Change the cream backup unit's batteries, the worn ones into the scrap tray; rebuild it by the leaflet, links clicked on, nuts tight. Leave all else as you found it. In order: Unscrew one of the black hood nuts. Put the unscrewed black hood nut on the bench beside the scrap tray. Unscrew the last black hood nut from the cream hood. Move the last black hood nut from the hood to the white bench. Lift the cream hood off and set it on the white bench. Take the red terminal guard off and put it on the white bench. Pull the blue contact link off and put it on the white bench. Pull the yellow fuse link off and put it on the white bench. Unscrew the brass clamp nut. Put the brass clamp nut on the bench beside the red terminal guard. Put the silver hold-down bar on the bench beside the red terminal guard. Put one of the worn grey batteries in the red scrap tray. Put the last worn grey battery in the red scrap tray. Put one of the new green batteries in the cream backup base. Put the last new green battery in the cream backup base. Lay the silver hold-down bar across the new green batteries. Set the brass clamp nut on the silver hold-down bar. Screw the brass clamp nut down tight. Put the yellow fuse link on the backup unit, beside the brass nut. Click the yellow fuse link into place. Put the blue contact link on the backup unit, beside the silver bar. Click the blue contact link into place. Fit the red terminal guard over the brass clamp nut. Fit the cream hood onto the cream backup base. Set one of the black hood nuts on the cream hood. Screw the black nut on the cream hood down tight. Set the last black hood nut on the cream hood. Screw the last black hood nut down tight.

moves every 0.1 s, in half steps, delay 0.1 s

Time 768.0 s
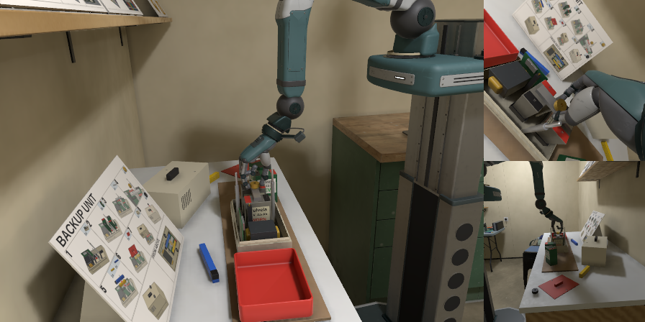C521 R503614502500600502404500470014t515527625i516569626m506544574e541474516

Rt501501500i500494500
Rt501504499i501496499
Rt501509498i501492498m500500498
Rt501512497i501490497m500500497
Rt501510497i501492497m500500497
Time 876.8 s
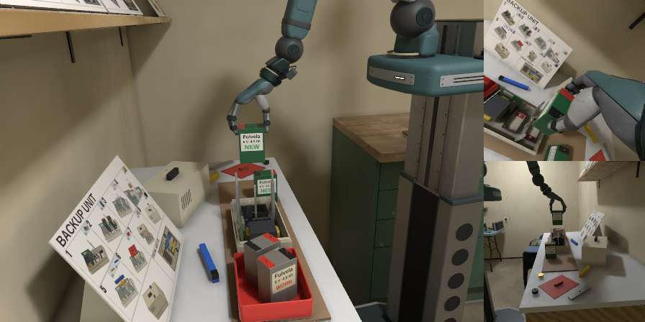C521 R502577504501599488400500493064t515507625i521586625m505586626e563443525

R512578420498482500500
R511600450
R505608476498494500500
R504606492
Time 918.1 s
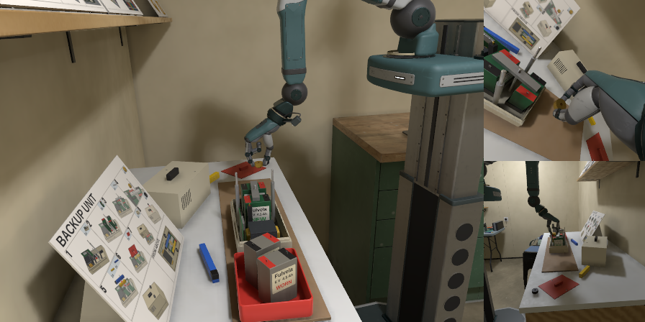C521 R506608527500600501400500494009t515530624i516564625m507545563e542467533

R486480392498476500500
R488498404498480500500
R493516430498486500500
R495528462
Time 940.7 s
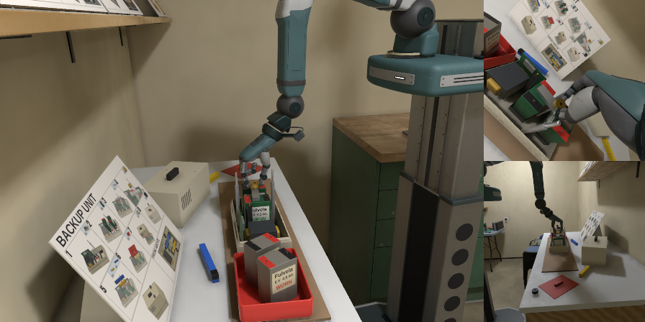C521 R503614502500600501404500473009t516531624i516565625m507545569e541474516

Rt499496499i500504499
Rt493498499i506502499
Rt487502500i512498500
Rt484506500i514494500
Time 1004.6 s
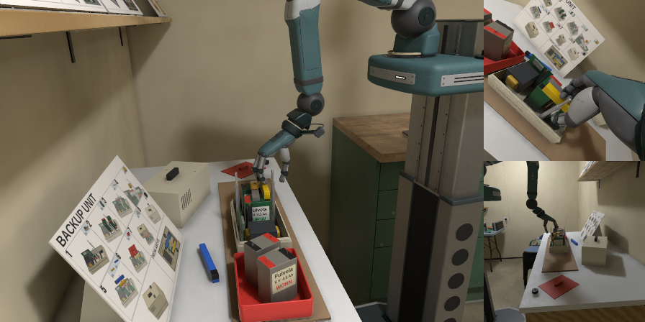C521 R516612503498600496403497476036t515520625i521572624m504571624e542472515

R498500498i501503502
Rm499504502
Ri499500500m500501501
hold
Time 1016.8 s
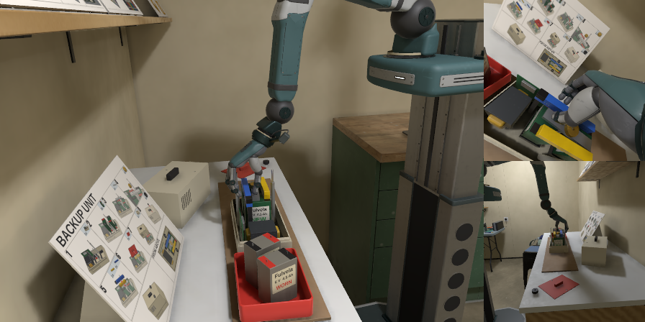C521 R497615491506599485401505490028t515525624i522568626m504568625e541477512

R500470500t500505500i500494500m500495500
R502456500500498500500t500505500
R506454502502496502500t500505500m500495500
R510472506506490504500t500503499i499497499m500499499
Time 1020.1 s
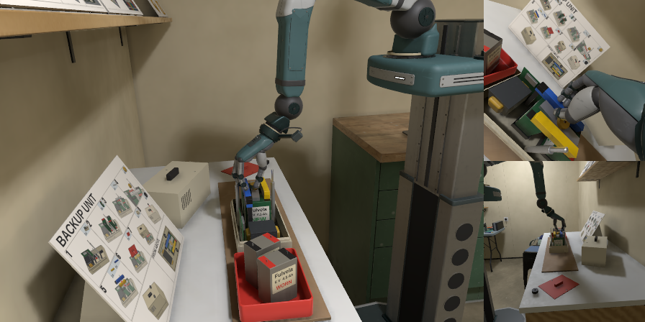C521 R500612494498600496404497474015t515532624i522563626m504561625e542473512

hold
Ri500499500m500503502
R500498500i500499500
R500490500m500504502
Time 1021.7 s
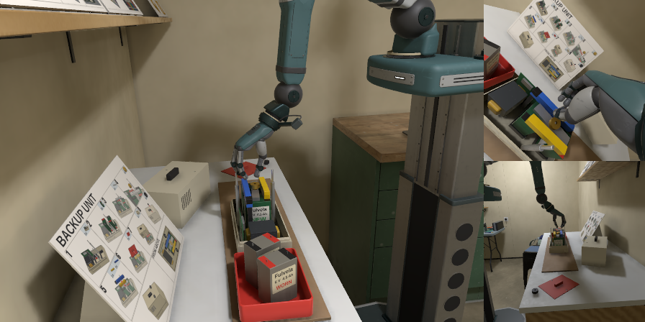C521 R501603496498600496403497476020t515530624i521564626m504564625e546465515

R506504606498526498500
R504524614498530500500
R502532616498530500500
R502538614498530500500
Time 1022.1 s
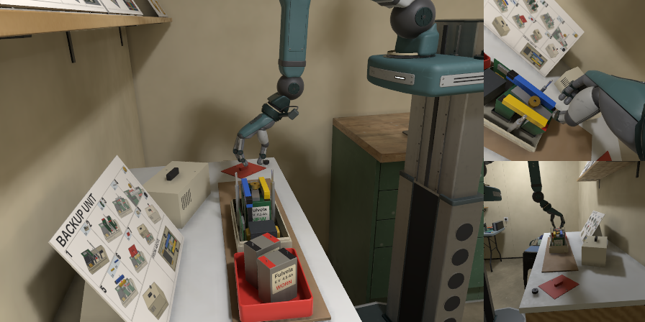C521 R502602516498600494400498494026t515526624i521567626m504567625e545463526

R500538616498530500500
R500538616498530500500
R498538616498530500500
R498538616498530500500
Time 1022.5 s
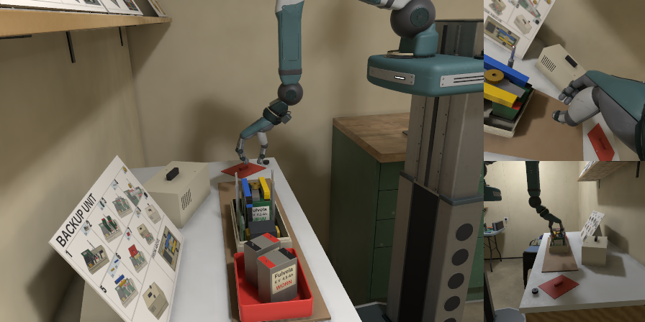C521 R502610538497600493401498515026t515526624i521567626m504567625e540470541

R496538616498530500500
R494538616500528500500
R492538616500528500500
R492538614498528500500
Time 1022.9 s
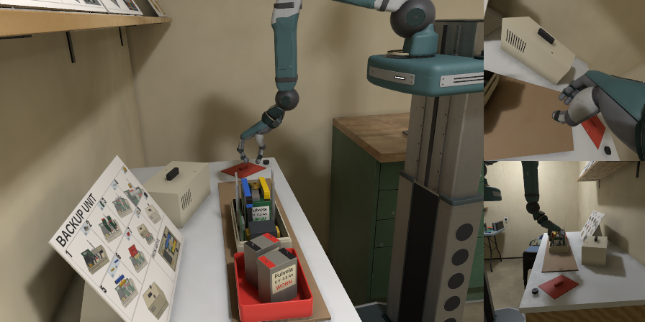C521 R501618561496600492407499536026t515526624i521567626m504567625e539478556

R490538614498526500500
R488536614500524500500
R488536614500524502500
R486536612498524502500
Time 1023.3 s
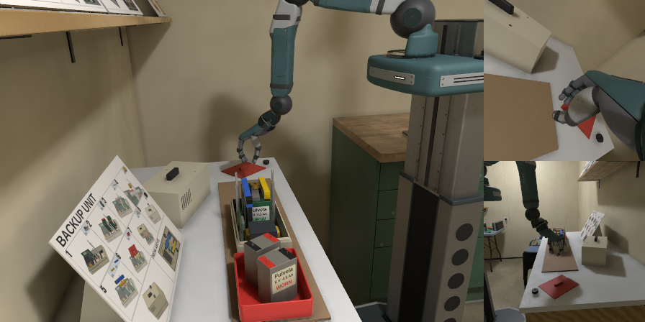C521 R499626583495599491415500552026t515526624i521567626m504567625e541487570

R486538612498522502500
R484536608500520500500
R484534604500518500500
R486526584500514502500
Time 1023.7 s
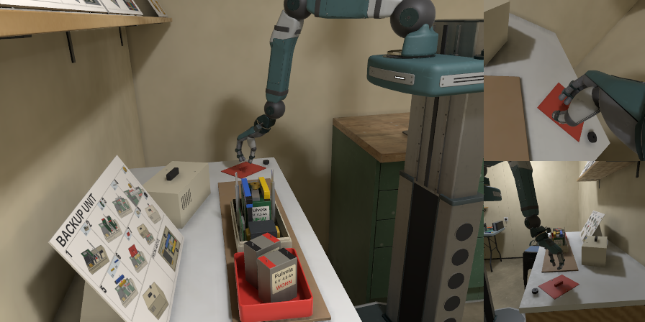C521 R495634605493599491424500565026t515526624i521567626m504567625e544497581

R491518560500510502500
R497510532
R498504514
hold
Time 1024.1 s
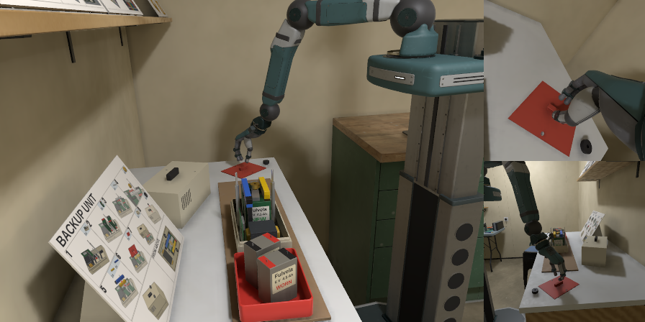C521 R493638618491599491429500571026t515526624i521567626m504567625e547504586

hold
hold
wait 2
R500514500
R500530500
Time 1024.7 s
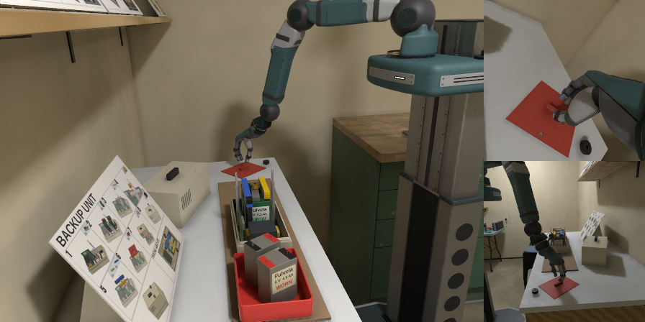C521 R493638618491599491429500571026t515526624i521567626m504567625e547504586

R502536500
R500532500
R500520500
hold
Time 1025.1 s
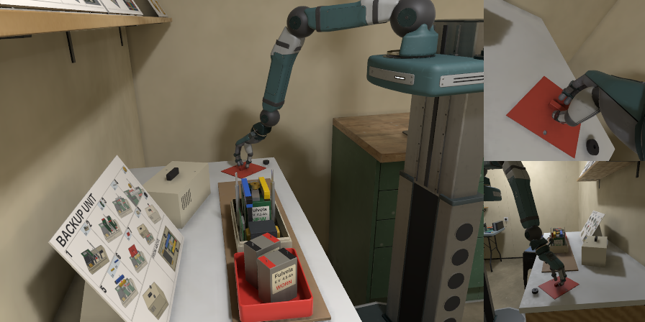C521 R493644619491599491429500571026t515526624i521567626m504567625e547510586

hold
hold
Rt500504500i500494500m500495500
hold
Rt500504500i500494500m500495500
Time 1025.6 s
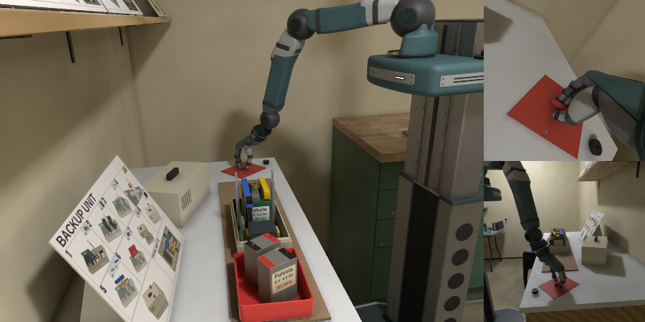C521 R493645618491599491429500571022t515528624i521564626m504565625e547512586

Rt500504500i500494500m500495500
Ri500494500m500495500
Rt500504500i500493499m500495500
Rt500504500i500493499m500495500
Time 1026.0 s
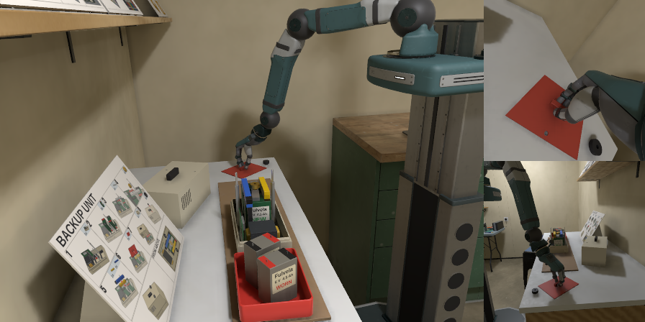C521 R493645618491599491429500571011t516532624i521558626m504559625e547511586

Rt500499500i500499499m500495500
Rt500502499i500498499m500500499
Rt500507498i500496498m500500499
Rt501512497i499493498m501499499
Rt501512497i499492498m501497499
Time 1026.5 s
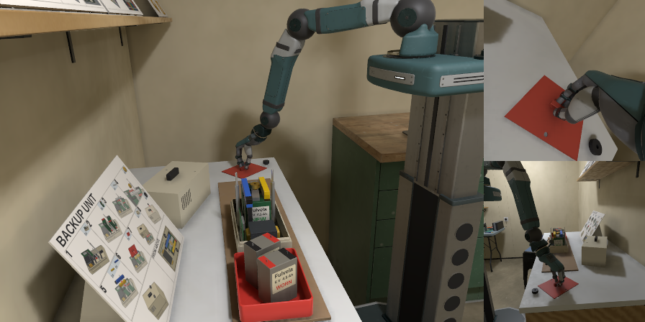C521 R493645618491599491429500571009t515532624i522556625m504557625e547511586

hold
hold
hold
R500482500
R500460496
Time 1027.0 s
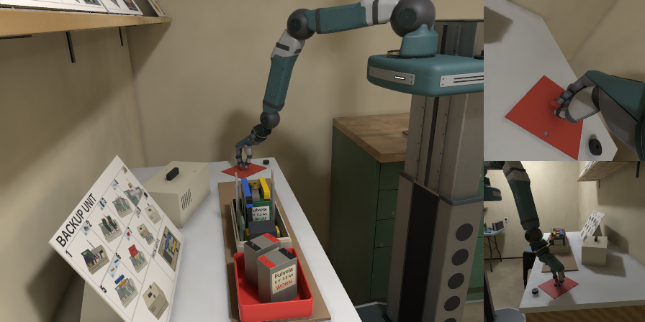C521 R493645618491599491429500571008t515533624i521555626m505556625e547511586

R502432478500496500500
R505418452500492500500
R506418426500488500500
R506430406500484500500
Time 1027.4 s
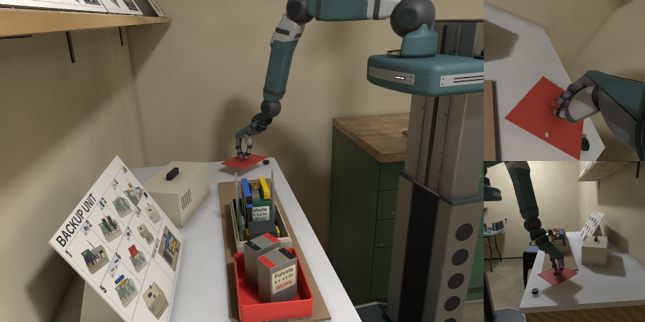C521 R494631612491599491427499568008t515533624i521555626m505557625e546499584

R506442394500482498500
R506448390500480498500
R508454386500480498500
R508456384498478500500
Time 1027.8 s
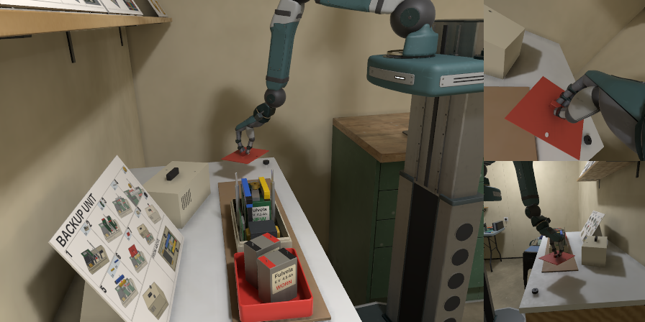C521 R495619592493599491419499558008t515533624i521555626m505557625e544484574

R505458382500478500500
R505456382500476500500
R505456382500474498500
R505456382500474498500
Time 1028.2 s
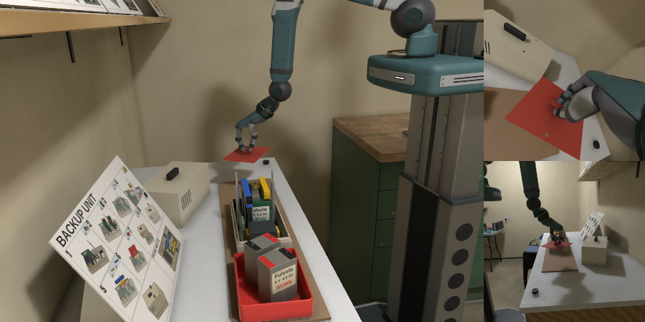C521 R497610569494599490410499545008t515533624i521555626m505557625e543473562

R505458382498474500500
R507458382498474500500
R507456380500472500500
R507456380500472500500
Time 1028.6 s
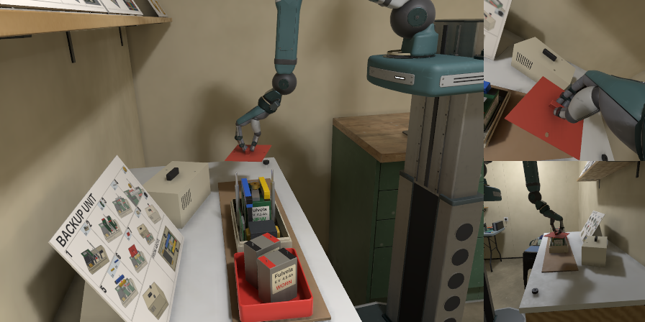C521 R499602546496599489404500527008t515533624i521555626m505557625e544464548

R507458380500472500500
R507458380498472498500
R507462380500472498500
R507472380500472500500
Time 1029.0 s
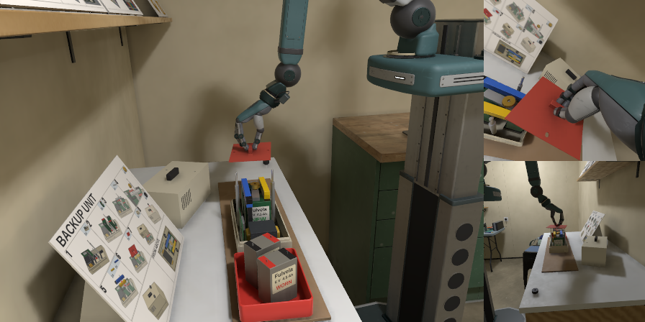C521 R501593523499599489400500508008t515533624i521555626m505557625e549456534

R508496386500474500500
R506520402500478500500
R505536436500486500500
R503538470
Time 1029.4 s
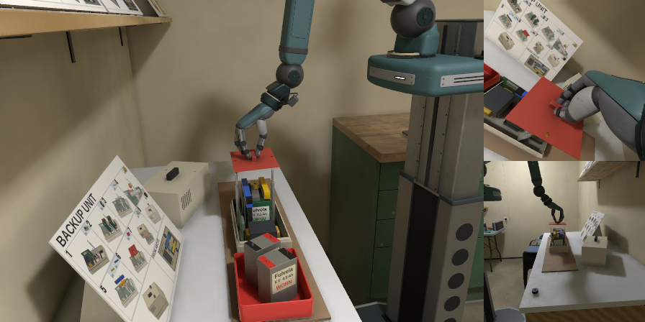C521 R502594503501599489400500490008t515533624i521555626m505557625e551455522

R502526490
hold
R500500498500500500500
hold
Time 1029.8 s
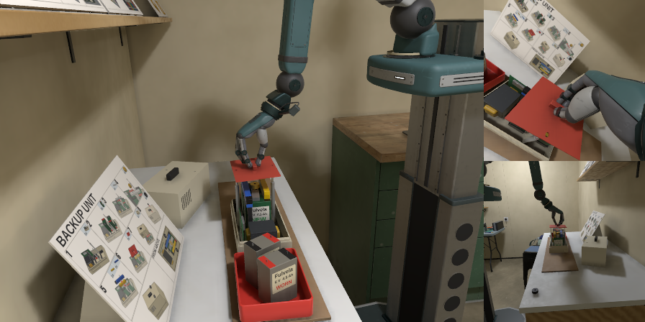C521 R502598501501599489401500489008t515533624i521555626m505557625e549460519

hold
hold
Rt502511497i500492497
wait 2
R502502502498502502500
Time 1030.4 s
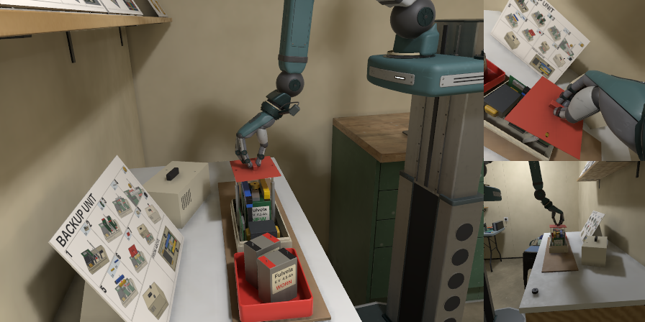C521 R502598501501599489401500489008t516533624i522555626m505557625e549460519

R502506504496504506500
R502510504494506506500
R502512502
R500512502
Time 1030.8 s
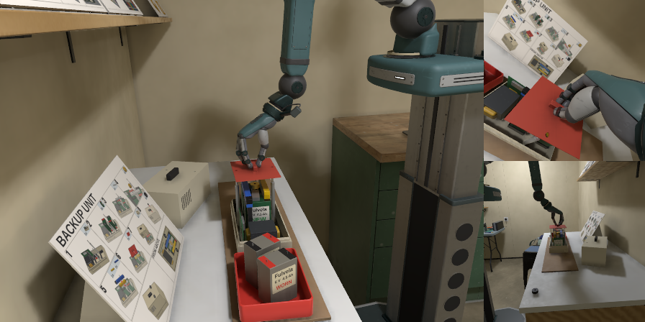C521 R502599501498599487400497491008t516533624i522555626m505557625e548461519

R500510500
R500510500
R500512500
R500512500
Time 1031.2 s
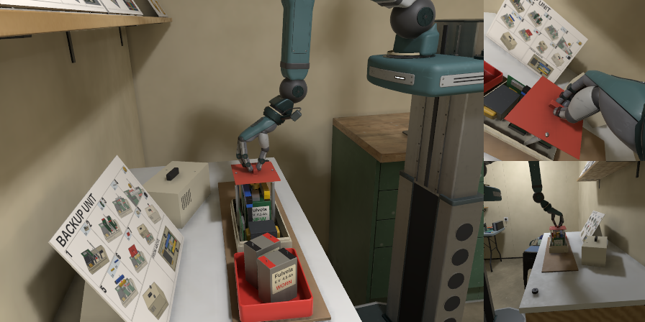C521 R502601501498599486400496492008t516533624i522555626m505557625e546464518

R500512500
R500510500
R500510500
R500510500
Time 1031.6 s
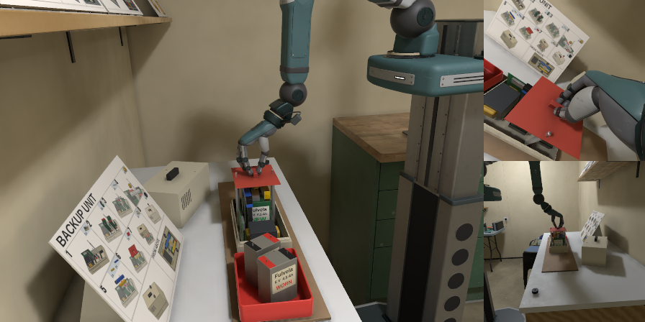C521 R502604501498599486400497492008t516533624i522555626m505557625e545466518

R500512500t503511497
R500512500
R502510502
R502510502
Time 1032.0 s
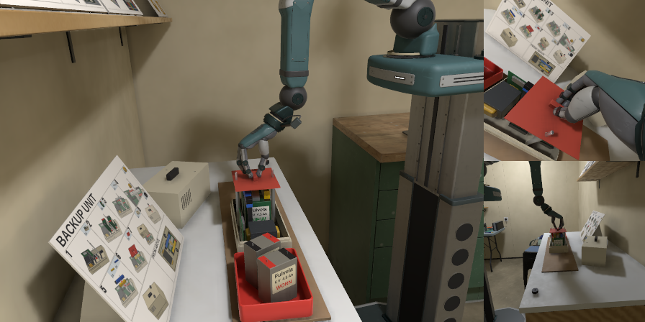C521 R502606501498599486400496492008t516533624i522555626m505557625e544468518

R500510500
R500512500
R500512500
R500508500
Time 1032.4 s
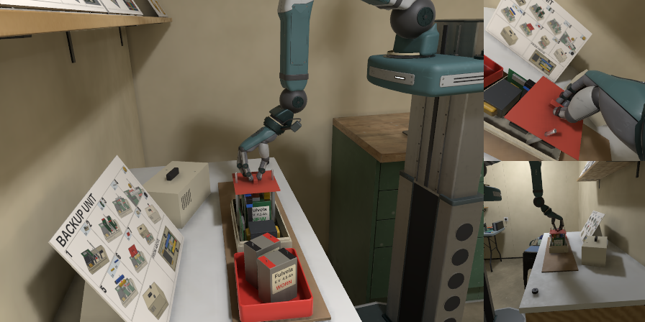C521 R502609501498599486400496492008t517533624i522555626m505556625e542470517

R500500500
hold
R500500500
hold
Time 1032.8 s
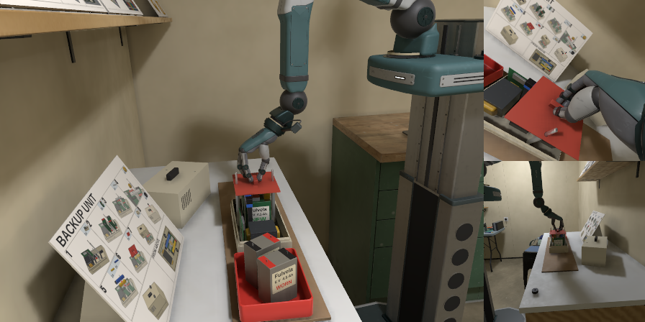C521 R503609502498599486400496492008t517533624i522555626m505556625e542471517

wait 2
Rt502510497i499493497
Rt501504499i499497499m500499500
Rt500499500i500501500m500501500
Rt500497500i500502500m500503500
Rt500496500i500504500m500505500
Rt500491500i500513499m500510500
Rt499495500i500511500m500508500
